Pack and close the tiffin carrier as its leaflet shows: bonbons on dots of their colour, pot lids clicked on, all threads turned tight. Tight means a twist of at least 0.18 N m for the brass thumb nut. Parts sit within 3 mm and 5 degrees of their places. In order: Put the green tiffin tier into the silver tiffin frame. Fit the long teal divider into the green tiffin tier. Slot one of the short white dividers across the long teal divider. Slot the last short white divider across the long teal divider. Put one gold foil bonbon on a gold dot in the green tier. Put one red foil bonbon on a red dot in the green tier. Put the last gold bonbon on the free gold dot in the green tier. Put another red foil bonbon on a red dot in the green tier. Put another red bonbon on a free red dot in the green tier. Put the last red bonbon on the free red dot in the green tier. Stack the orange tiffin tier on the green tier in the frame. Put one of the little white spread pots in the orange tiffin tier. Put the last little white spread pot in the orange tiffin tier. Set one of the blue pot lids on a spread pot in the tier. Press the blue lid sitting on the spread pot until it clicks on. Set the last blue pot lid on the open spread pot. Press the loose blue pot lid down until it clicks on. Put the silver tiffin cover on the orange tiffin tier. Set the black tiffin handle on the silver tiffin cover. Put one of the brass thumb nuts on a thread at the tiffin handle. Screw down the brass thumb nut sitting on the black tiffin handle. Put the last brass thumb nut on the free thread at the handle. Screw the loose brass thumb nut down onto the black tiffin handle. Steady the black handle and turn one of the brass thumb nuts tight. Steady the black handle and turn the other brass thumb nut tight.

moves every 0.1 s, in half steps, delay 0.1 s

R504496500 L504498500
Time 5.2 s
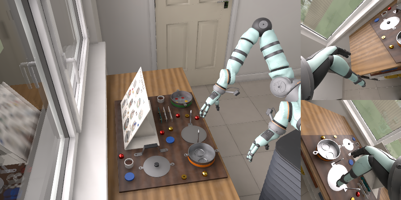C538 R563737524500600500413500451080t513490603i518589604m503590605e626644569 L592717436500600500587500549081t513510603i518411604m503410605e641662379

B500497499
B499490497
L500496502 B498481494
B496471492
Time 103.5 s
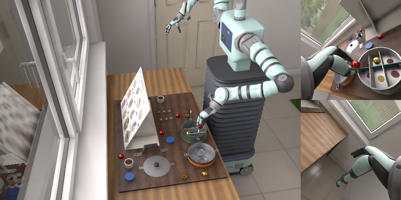C538 R533725750500600500401500488080t513490603i518589604m503590605e607632769 L553763526480598493576520562012t513477605i513443605m506463558e646695524

L502532500
L502508502
hold
hold
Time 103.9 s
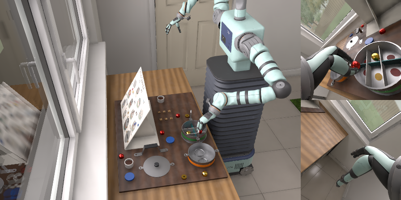C538 R533726750500600500401500488080t513490603i518589604m503590605e607632769 L553769526480598492573520565012t513477605i513443605m506463558e646706526

L502500502
L504502502
L502508502
L502518502
L502530500
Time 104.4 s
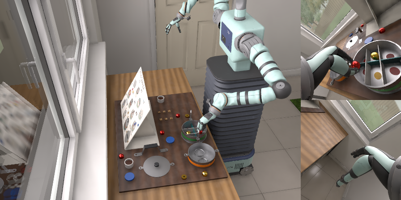C538 R533726750500600500401500488080t513490603i518589604m503590605e607632769 L553770526480598492573520565012t513477605i513443605m506463558e647707526

L502536500
L500530500
L500522502t500496499i500504499e494512504
L502510500t500499500i500501500e496504502
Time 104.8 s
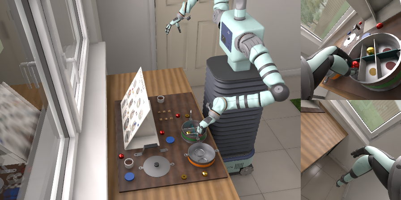C538 R533726750500600500401500488080t513490603i518589604m503590605e607632769 L553778526480598492573520565012t513477605i513443605m506463558e646714529

Lt500501500i500499500
Lt500501500i500499500
Lt500501500i500499500
Lt500502500m500500501
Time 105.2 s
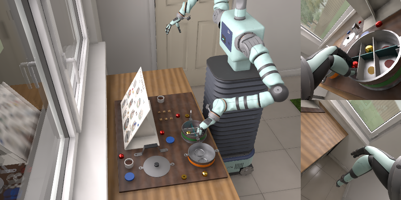C538 R533726750500600500401500488080t513490603i518589604m503590605e607632769 L553779526480598492573520565013t512478605i513442605m506463558e646714529

Lm500500502
Lt500501500m500501503
Lm500500502
L500492502m500500502
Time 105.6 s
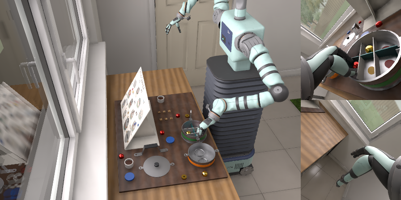C538 R533726750500600500401500488080t513490603i518589604m503590605e607632769 L553779526480598492573520565014t512479605i513442605m506463559e646714529

L500486502
L502478500
L502468500t500501500m500500501
L494452500500500498500t500505500i500496500
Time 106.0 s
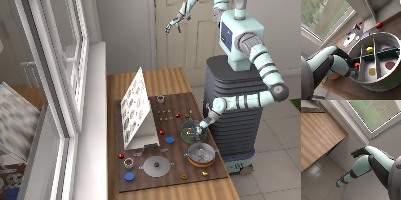C538 R533726750500600500401500488080t513490603i518589604m503590605e607632769 L553777526480598492573520565014t512479605i513442605m506464561e647712528

L484434499
L467420494502504496500e468436474
L451412490502506494500e450422472
L442410476501506492500e444432480
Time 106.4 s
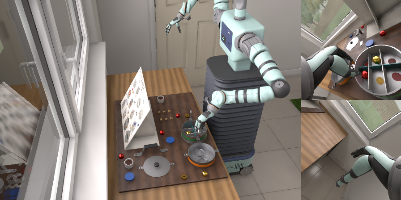C538 R533726750500600500401500488080t513490603i518589604m503590605e607632769 L548762525482598493575518564021t512484605i513438605m506464562e640698523

Re500500500 L439416460501506492500e449442486
L442432442502506494500
L446452424502506494500
L457474407500506494500
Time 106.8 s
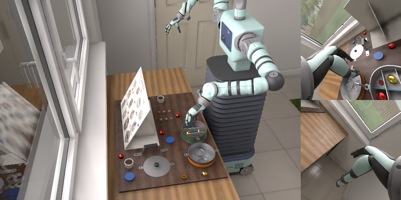C538 R533726750500600500401500488080t513490603i518589604m503590605e607632769 L536747517487599494578514561021t512484605i513438605m506464562e632690521

L472500398500506494500
L488520397500506494500
L500536398500506494500
L515548403499506492500
